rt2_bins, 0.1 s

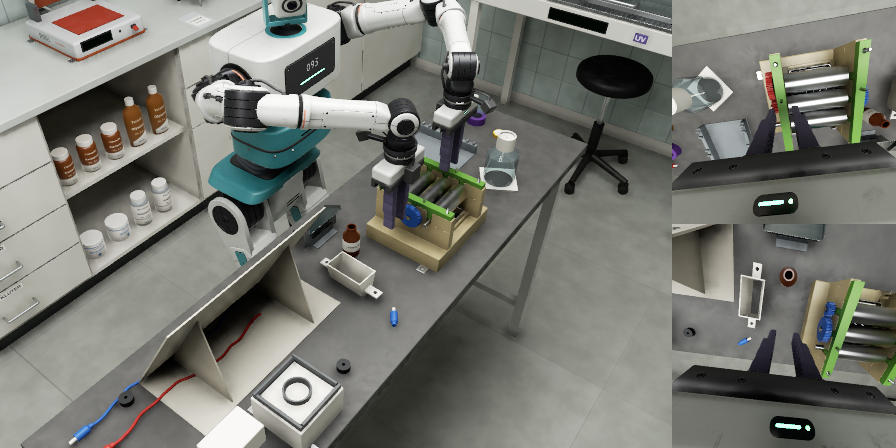R 521 -200 168, 0 0 -100, 5 100 0, 30. L 521 54 169, 0 0 -100, -5 -100 0, 30. Base. Camera 1046 -1166 1122, -43 61 -66, 82 58 0

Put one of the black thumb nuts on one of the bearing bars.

0 128 128 128 128 128 128 195 128 128 135 128 128 128 195 128 128 128
